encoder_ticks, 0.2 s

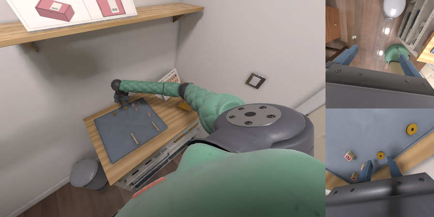R joints 52 35 -65 85 59 -88 -104, 836 -200 59, 0 -1 -100, 53 85 -1, 40. L joints -9 83 3 128 81 -89 38, 523 506 284, 0 0 -100, 0 -100 0, 110. Torso joints 827. Base. Head -38 49. Camera 123 -45 782, 50 -41 -76, -62 -78 1
2641,2443,1311,3014,2723,1041,862,40,1942,2995,2083,3510,2965,1034,2478,110,827,0,0,2048,1610,2610

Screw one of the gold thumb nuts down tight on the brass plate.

2640,2441,1310,3012,2722,1043,862,40,1942,2995,2083,3509,2965,1034,2478,110,827,0,0,2048,1611,2610
